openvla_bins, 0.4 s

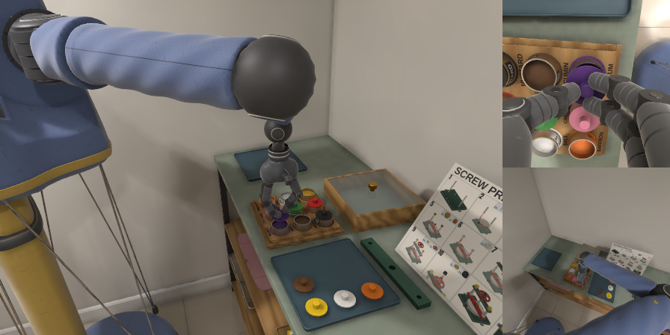R 89 127 1105, 6 88 47, -97 16 -18, 5, tips 0 -18 176, 15 12 178, -15 7 177. Camera 749, -6 -88 -47

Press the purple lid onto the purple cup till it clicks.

128 132 131 128 128 128 0 128 129 128 128 127 127 128 127 128
